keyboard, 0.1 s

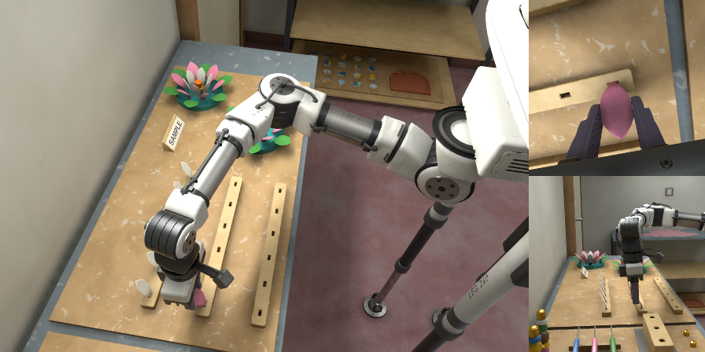R -111 789 342, 6 100 -1, -16 0 -99, 33. Base. Camera 1652, 3 77 64, 100 -4 0

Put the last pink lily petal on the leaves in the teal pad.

> r12 x3
